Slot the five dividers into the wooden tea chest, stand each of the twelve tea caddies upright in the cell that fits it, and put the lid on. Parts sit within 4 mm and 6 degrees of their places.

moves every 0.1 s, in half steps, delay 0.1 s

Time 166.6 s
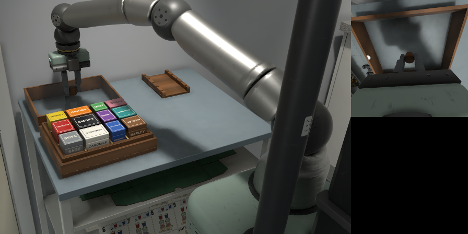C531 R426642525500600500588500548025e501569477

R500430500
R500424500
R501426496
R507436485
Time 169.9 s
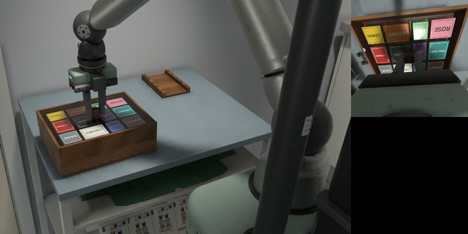C531 R453634474500600500586500551026e525525455

hold
hold
R502498500
R502486500
R500468500
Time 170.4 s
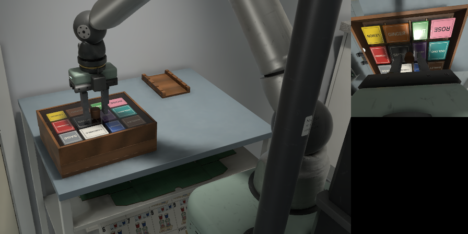C531 R453633475500600500586500551040e526525454

R498450500
R500438500
R500432500
R500434500
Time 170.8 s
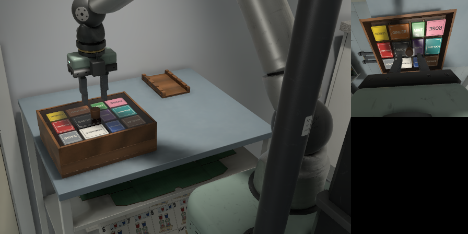C531 R453621474499600500586500551040e530521450

R500448502
R500466500
R498482500
hold
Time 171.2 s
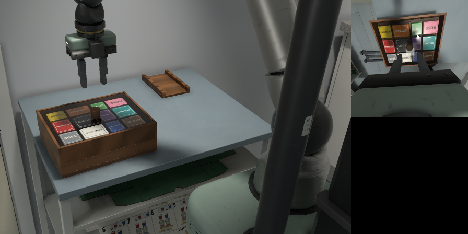C531 R453612474499600500586500551040e532519448

hold
hold
hold
hold
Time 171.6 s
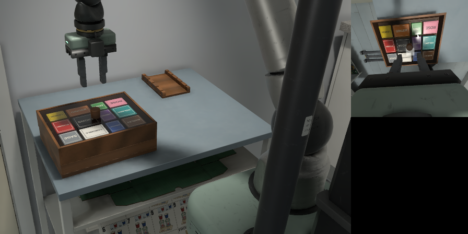C531 R453612474500600500586500551040e532519448

hold
hold
hold
hold
